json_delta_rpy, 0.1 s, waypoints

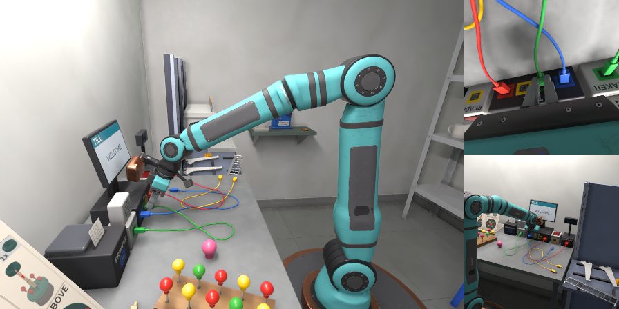R 623 -373 811, 41 -17 -90, 34 94 -2, 11. Camera 703 371 1249, -43 -83 -34, -89 45 3

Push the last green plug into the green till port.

{"arm": {"position": {"x": 12.5, "y": -4.3, "z": 1.5}, "rotation": {"roll": -0.6, "pitch": -1.1, "yaw": 0.1}, "grip": 0.00}}
